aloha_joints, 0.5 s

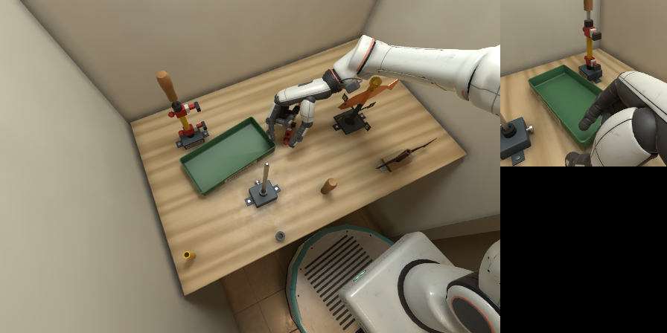R joints 16 30 96 33 80 -90, 617 59 82, -35 49 -80, 82 57 0, 22, tips 21 36 177, 22 97 178, 9 61 104, -14 57 91, -31 56 84. Torso joints 412. Base. Camera 376 336 711, 32 -21 -92, -57 -82 -1
[0.281, 0.527, 1.671, 0.584, 1.397, -1.574, 0.16, 0.021, 0.036, 0.177, 0.022, 0.097, 0.178, 0.009, 0.061, 0.104, -0.014, 0.057, 0.091, -0.031, 0.056, 0.084, 0.412, 0.000, 0.000, 0.000]

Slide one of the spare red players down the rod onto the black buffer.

[0.331, 0.903, 1.096, 0.266, 1.859, -1.731, 0.16, 0.022, 0.037, 0.177, 0.021, 0.097, 0.178, 0.009, 0.062, 0.105, -0.014, 0.057, 0.094, -0.031, 0.056, 0.085, 0.412, 0.000, 0.000, 0.000]
